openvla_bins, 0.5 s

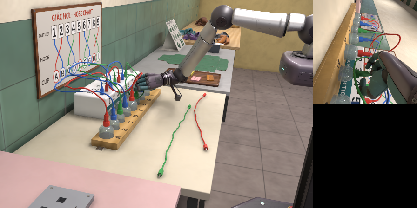R -101 -63 1501, -93 27 25, -25 2 -97, 16, tips 18 25 106, 17 69 107, 6 44 73, -10 41 66, -22 39 59. Base. Camera 566, 6 -93 -35

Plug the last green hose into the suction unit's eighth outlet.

209 126 111 125 198 114 40 128 129 128 128 126 128 128 128 128 128 128 128 128 128 128 128 128 128
